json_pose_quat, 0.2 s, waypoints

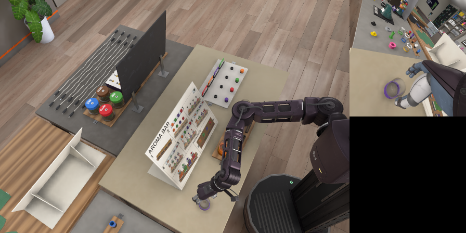R 559 62 83, -1 0 -100, 98 22 -1, 60, tips 13 3 104, 19 76 105, 5 76 105, -9 34 56, -18 33 50. Base. Camera 619 363 1201, 3 -55 -83, -100 6 -8
{"arm": {"position": [0.559, 0.062, 0.083], "rotation": [0.001, -0.625, -0.780, 0.002], "gripper": 0.060, "thumb": [0.013, 0.003, 0.104], "index": [0.019, 0.076, 0.105], "middle": [0.005, 0.076, 0.105], "ring": [-0.009, 0.034, 0.056], "little": [-0.018, 0.033, 0.050]}, "base": [0.000, 0.000, 0.000]}

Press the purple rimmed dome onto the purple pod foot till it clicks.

{"arm": {"position": [0.561, 0.063, 0.072], "rotation": [0.000, -0.625, -0.781, -0.001], "ring": [-0.009, 0.034, 0.055]}, "base": [0.000, 0.001, 0.001]}
